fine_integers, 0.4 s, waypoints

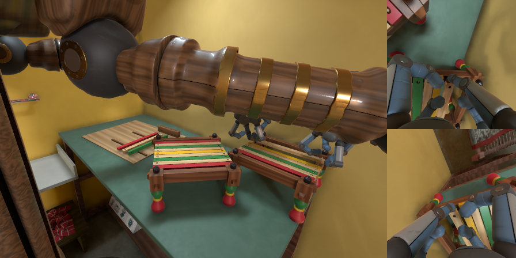R 644 -668 170, 12 -4 -99, -17 98 -6, 15, tips 0 0 179, 34 0 132, 0 34 132, -34 0 132. L 706 -367 168, 32 -5 -95, 65 74 18, 14, tips 0 -1 178, 34 0 132, 0 -34 132, -34 0 132. Base. Camera -127 -552 517, 80 47 -37, 52 -85 3
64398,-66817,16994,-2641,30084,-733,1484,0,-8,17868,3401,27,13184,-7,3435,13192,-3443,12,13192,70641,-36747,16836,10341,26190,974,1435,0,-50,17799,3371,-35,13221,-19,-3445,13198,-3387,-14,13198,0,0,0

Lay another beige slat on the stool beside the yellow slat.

64379,-66194,16422,-2713,30059,-650,6,0,1048,17210,3411,31,13176,-7,3423,13178,-3453,14,13184,70350,-36944,16480,10389,26168,873,48,0,-956,17313,3401,-37,13265,-9,-3465,13182,-3395,-15,13189,3,13,0
